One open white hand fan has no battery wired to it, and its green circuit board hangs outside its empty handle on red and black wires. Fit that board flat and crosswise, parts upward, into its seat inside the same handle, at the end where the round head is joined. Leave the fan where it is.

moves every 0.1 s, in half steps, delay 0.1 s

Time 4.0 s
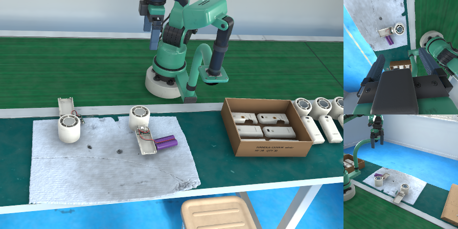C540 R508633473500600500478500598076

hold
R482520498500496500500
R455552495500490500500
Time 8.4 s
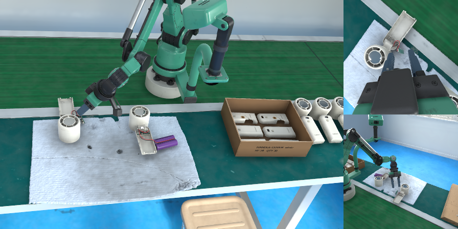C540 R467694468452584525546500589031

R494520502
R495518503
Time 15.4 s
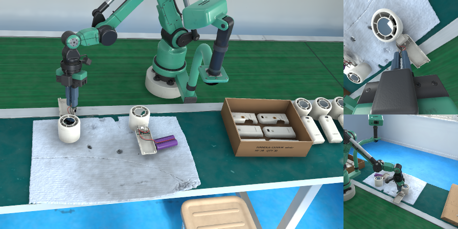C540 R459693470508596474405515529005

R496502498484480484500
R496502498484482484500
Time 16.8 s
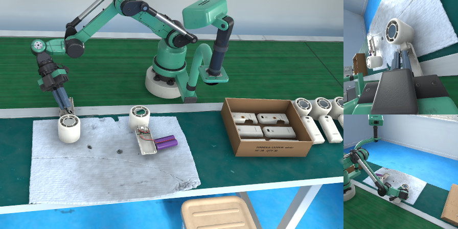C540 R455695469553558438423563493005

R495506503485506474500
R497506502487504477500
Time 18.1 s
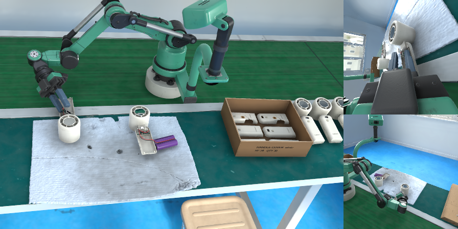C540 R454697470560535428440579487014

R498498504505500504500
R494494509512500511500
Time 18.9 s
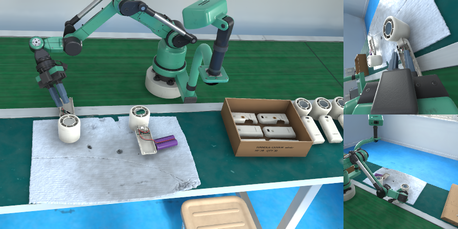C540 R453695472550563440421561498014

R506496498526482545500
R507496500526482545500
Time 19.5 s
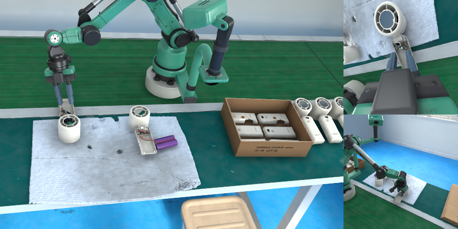C540 R454693472522592467403521492020

R506496498531478534500
R504496499528482529500
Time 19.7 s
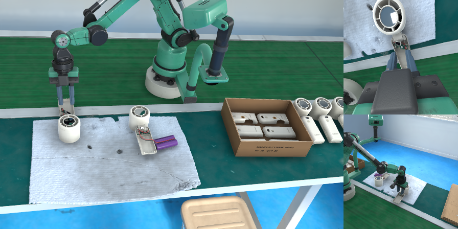C540 R455693472508598483401505484020

R503498501521488520500
R503500501511494509500
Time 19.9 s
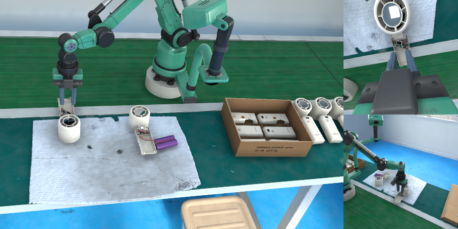C540 R456692472498600493403496477020

R500500500504496502500
R500500500
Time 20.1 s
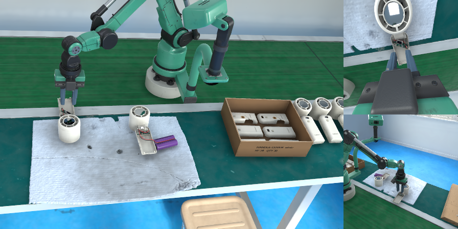C540 R456692472494600498404493474020

R500500500500500500500
hold
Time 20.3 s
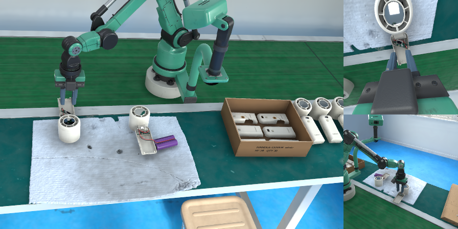C540 R456692472493600498404493473020

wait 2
R496510505501500494497
R492520510503498491500
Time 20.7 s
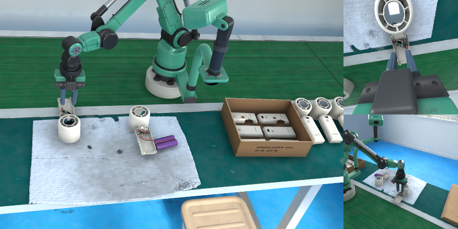C540 R456693472494600498404494473020

R492522510503498491500
R496520508
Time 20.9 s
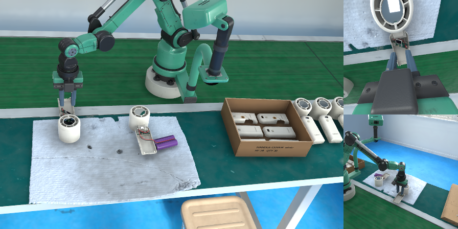C540 R455695473498600499404498473020

R497516502501500497500
R499512498
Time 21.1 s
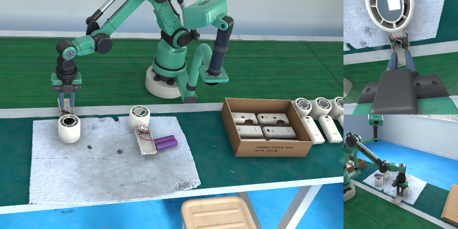C540 R454697474499600500404499472017

R501510494
R503506493
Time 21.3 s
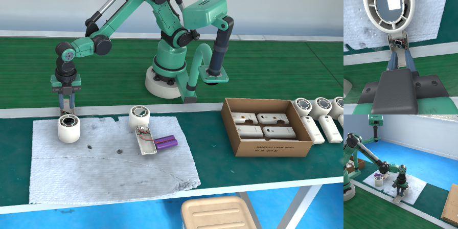C540 R454698473500600500404500472017

R503504493
R503504493
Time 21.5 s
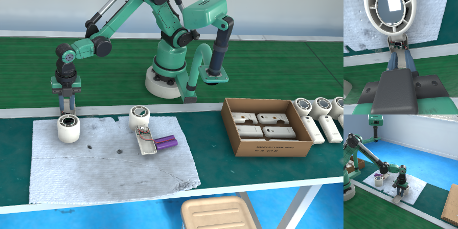C540 R455699473500600500404500472017

R503504493
R503504493
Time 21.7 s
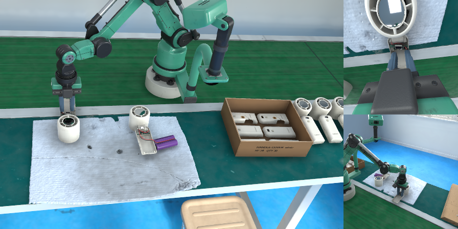C540 R455699472500600500404500472017

hold
R501502497
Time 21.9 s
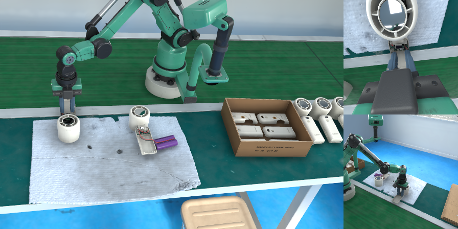C540 R455700471500600500404500472017

hold
hold
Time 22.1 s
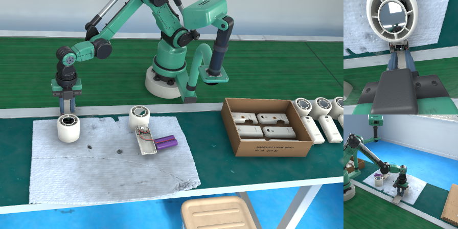C540 R455700471500600500404500472017

hold
R500492500
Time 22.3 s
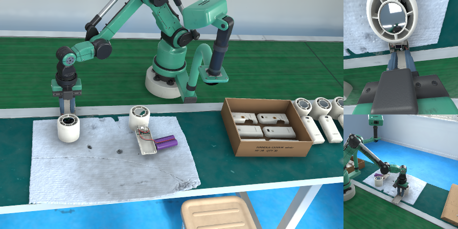C540 R455700471500600500404500472017

R501484497500500500533
R502478492500502500500
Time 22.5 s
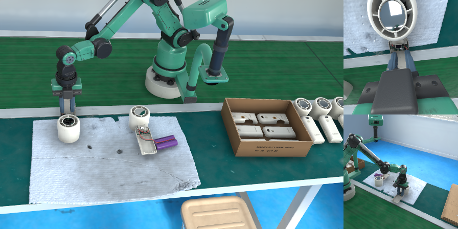C540 R455699471500600500404500472017

R505476487500506500500
R508476480500508500500
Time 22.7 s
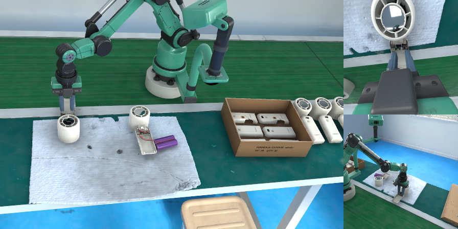C540 R455697470500600500404500473017

R508478477500508500500
R507484483500506500500
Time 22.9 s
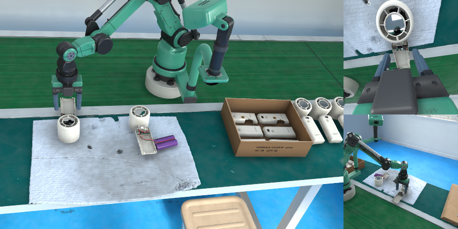C540 R456694468500600500403500476050

R505492489500504500500
hold
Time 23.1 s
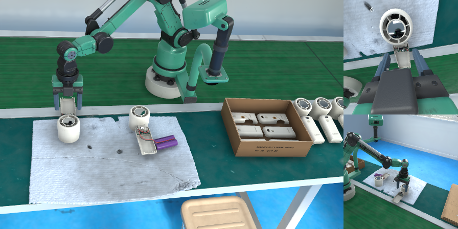C540 R457692466500600500402500478050

hold
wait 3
R496508515500500500467
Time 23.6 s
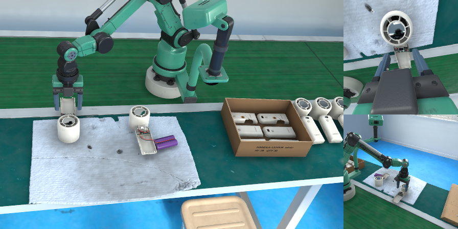C540 R457692466500600500402500479050

R492518530
R494522531
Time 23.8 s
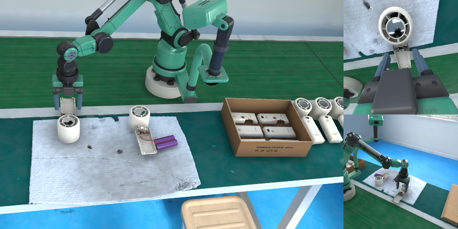C540 R456693468500600500402500479050

R496522522
R496522512
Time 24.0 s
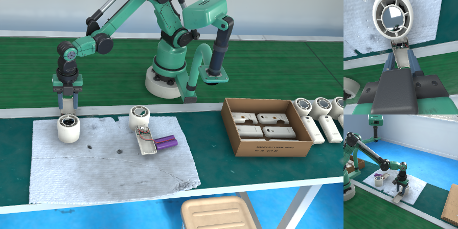C540 R456696471500600500402500479019

R499520506
R499516503
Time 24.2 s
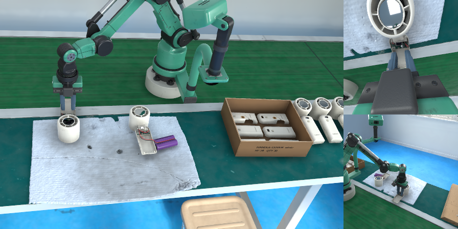C540 R456698472500600500402500479017

R500514500
R501510497
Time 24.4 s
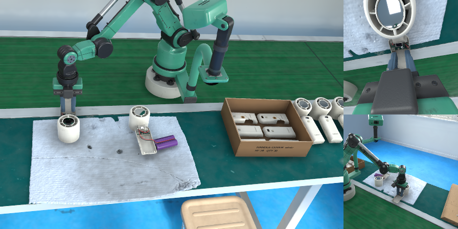C540 R456700472500600500402500479017

R499506496
R499502496
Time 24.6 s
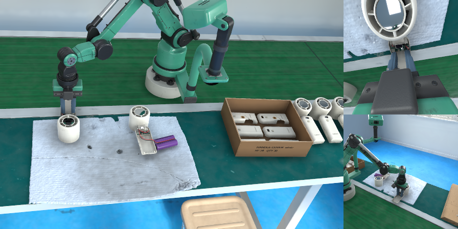C540 R456701472500600500402500479017

R502500496
R502500496
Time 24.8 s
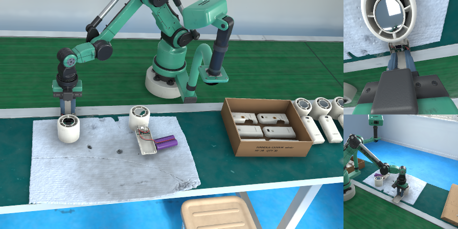C540 R456701471500600500402500479017

R502502496
R501504497
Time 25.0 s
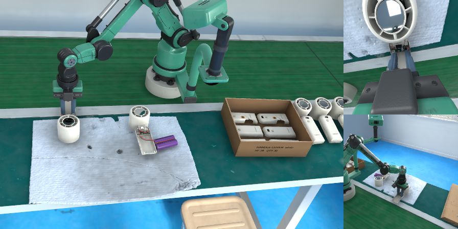C540 R456701471500600500402500479017

hold
R499504498
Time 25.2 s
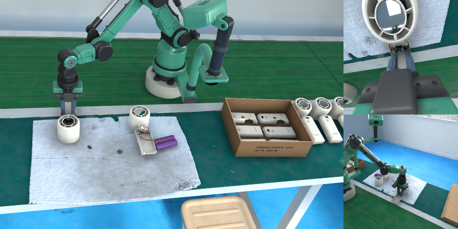C540 R456701471500600500402500479017

R499504498
R500504500
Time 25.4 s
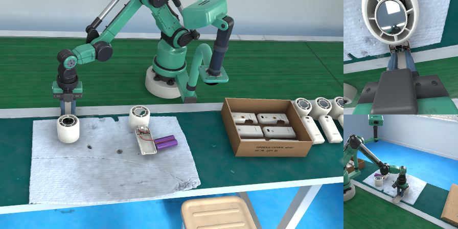C540 R456702471500600500402500479017

hold
R500500500
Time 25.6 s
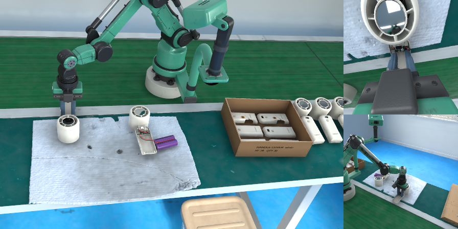C540 R456702471500600500402500479017

R500496500
R502496499
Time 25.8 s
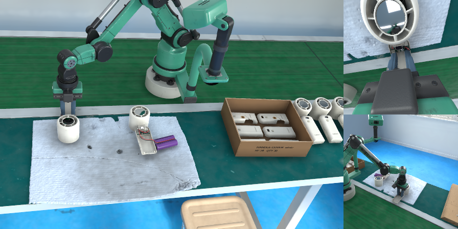C540 R456702471500600500402500479017

R500496500
R500498500
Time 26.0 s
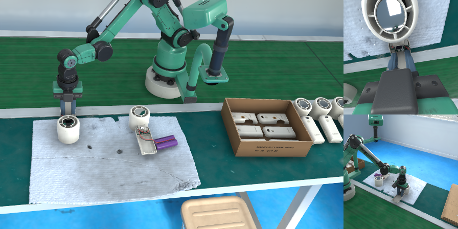C540 R456701471500600500402500479017

hold
hold
R500492500
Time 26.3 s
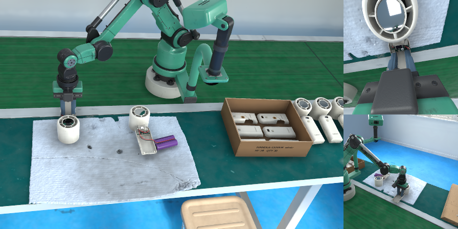C540 R456701471500600500402500479017

R501482497500500500533
R502476492
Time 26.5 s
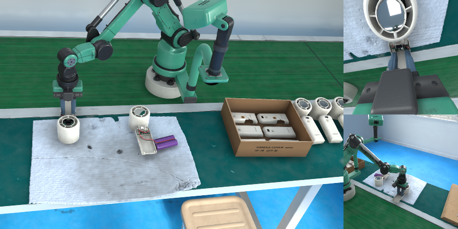C540 R456700471500600500402500479017

R503474486
R504472481
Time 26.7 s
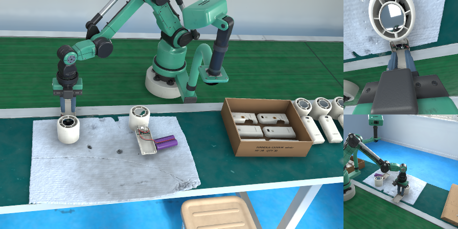C540 R456697470500600500402500479017

R505472479
R504480485
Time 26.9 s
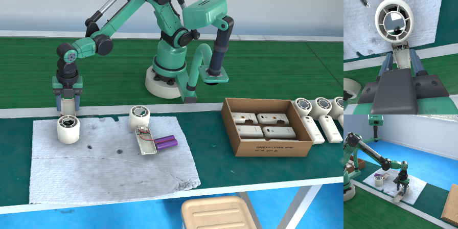C540 R457694467500600500402500479048

R502490492
hold
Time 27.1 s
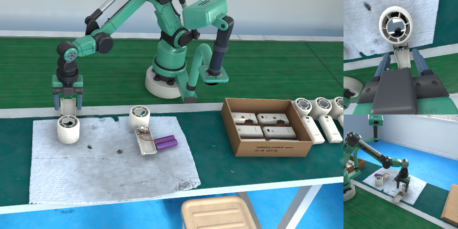C540 R457692466500600500402500479050

hold
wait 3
R500470500500500500526
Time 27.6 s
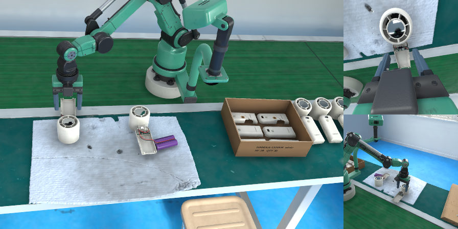C540 R457692466500600500402500479050

R500440500
R500428500
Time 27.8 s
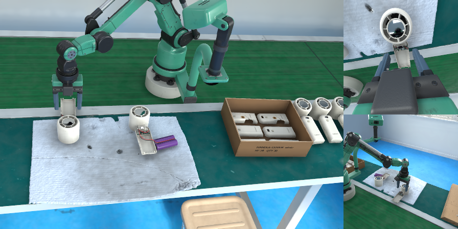C540 R457690466500600500402500479050

R500434500
R500450500
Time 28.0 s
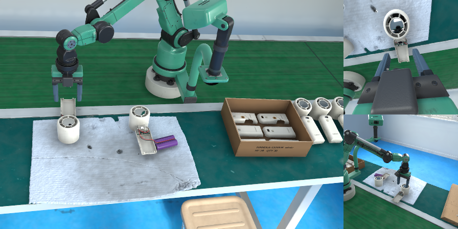C540 R457682466500600500402500479050

R500468500
hold
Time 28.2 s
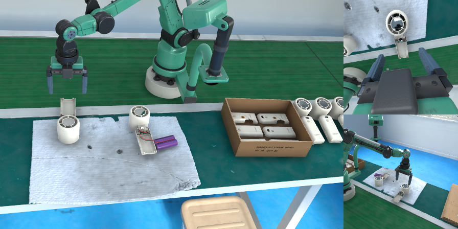C540 R457677466500600500402500479076

R500496500
hold
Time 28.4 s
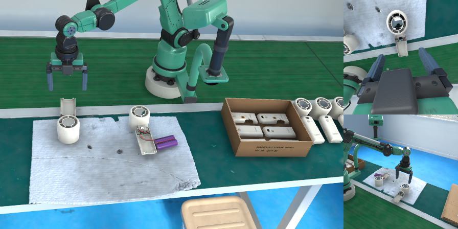C540 R457675466500600500402500479076

hold
hold
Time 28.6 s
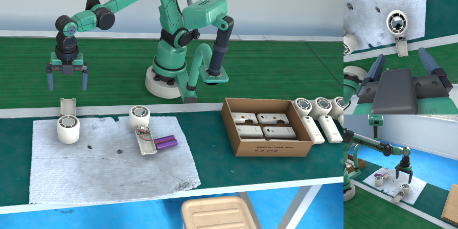C540 R457675466500600500402500479076

hold
hold
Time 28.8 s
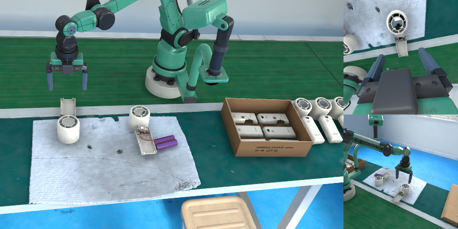C540 R457675466500600500402500479076

hold
hold
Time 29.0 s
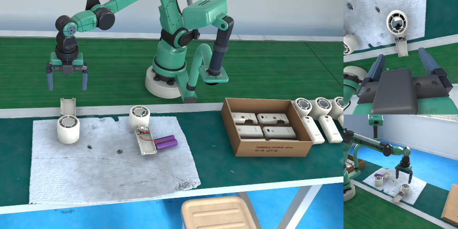C540 R457675466500600500402500479076

hold
hold
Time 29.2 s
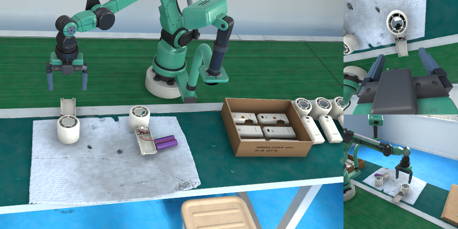C540 R457675466500600500402500479076

done
